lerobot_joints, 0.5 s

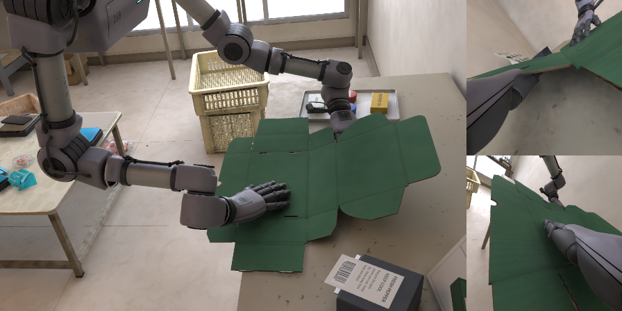R joints -18 0 104 52 -61 -69, 333 -116 762, 12 29 -95, 56 77 30, 34, tips 56 104 75, 31 147 92, 5 159 95, -21 149 92, -44 122 86. L joints 30 7 43 71 -75 -100, 536 143 775, 10 -42 -90, -22 88 -43, 29, tips 54 -104 74, 30 -144 97, 5 -153 101, -20 -144 98, -44 -120 88. Torso joints 532. Base. Camera 574 -929 1512, -26 80 -54, 96 23 -13
{"right_j1.pos": -18.1, "right_j2.pos": -0.1, "right_j3.pos": 103.5, "right_j4.pos": 52.1, "right_j5.pos": -61.5, "right_j6.pos": -69.3, "right_grip.pos": 36, "right_thumb_x.pos": 55.8, "right_thumb_y.pos": 103.6, "right_thumb_z.pos": 74.6, "right_index_x.pos": 30.8, "right_index_y.pos": 147.2, "right_index_z.pos": 92.2, "right_middle_x.pos": 5.0, "right_middle_y.pos": 158.6, "right_middle_z.pos": 95.0, "right_ring_x.pos": -20.6, "right_ring_y.pos": 148.8, "right_ring_z.pos": 91.8, "right_little_x.pos": -44.2, "right_little_y.pos": 121.9, "right_little_z.pos": 85.8, "left_j1.pos": 30.5, "left_j2.pos": 6.9, "left_j3.pos": 43.1, "left_j4.pos": 71.1, "left_j5.pos": -75.1, "left_j6.pos": -100.3, "left_grip.pos": 30, "left_thumb_x.pos": 54.4, "left_thumb_y.pos": -104.5, "left_thumb_z.pos": 74.3, "left_index_x.pos": 30.3, "left_index_y.pos": -143.6, "left_index_z.pos": 96.9, "left_middle_x.pos": 5.0, "left_middle_y.pos": -153.3, "left_middle_z.pos": 101.4, "left_ring_x.pos": -20.1, "left_ring_y.pos": -144.4, "left_ring_z.pos": 97.7, "left_little_x.pos": -43.8, "left_little_y.pos": -120.0, "left_little_z.pos": 88.1, "t1.pos": 532.4, "forward.pos": 0.0, "left.pos": 0.0, "turn_left.pos": 0.0}

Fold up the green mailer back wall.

{"right_j1.pos": -17.5, "right_j2.pos": -0.9, "right_j3.pos": 101.5, "right_j4.pos": 47.7, "right_j5.pos": -62.2, "right_j6.pos": -68.0, "right_grip.pos": 21, "right_thumb_x.pos": 56.6, "right_thumb_y.pos": 103.2, "right_thumb_z.pos": 74.5, "right_index_x.pos": 30.0, "right_index_y.pos": 143.2, "right_index_z.pos": 96.6, "right_middle_x.pos": 5.0, "right_middle_y.pos": 149.6, "right_middle_z.pos": 106.1, "right_ring_x.pos": -19.8, "right_ring_y.pos": 143.2, "right_ring_z.pos": 99.4, "right_little_x.pos": -44.1, "right_little_y.pos": 121.1, "right_little_z.pos": 85.0, "left_j1.pos": 29.5, "left_j2.pos": 6.9, "left_j3.pos": 44.5, "left_j4.pos": 72.1, "left_j5.pos": -75.3, "left_j6.pos": -100.4, "left_grip.pos": 31, "left_thumb_x.pos": 56.0, "left_thumb_y.pos": -103.7, "left_thumb_z.pos": 74.2, "left_index_x.pos": 30.3, "left_index_y.pos": -143.5, "left_index_z.pos": 96.2, "left_middle_x.pos": 5.0, "left_middle_y.pos": -153.2, "left_middle_z.pos": 102.0, "left_ring_x.pos": -20.1, "left_ring_y.pos": -144.5, "left_ring_z.pos": 97.3, "left_little_x.pos": -44.6, "left_little_y.pos": -122.2, "left_little_z.pos": 85.1, "t1.pos": 531.7, "forward.pos": 0.0, "left.pos": 0.0, "turn_left.pos": 0.0}
